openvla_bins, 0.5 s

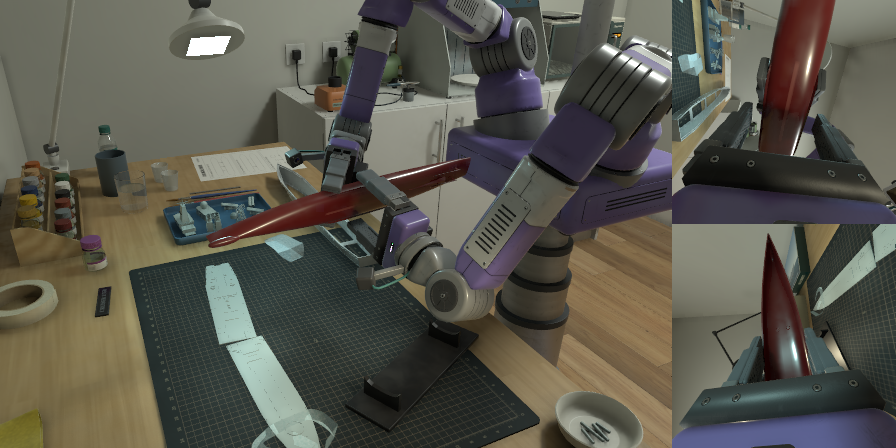R -10 -32 855, -16 59 -79, -14 78 62, 56. L 42 -34 869, -54 -57 62, 14 -78 -61, 84. Camera 547, 0 -90 -44

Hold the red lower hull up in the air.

128 128 128 128 128 128 127 128 128 128 128 128 128 130
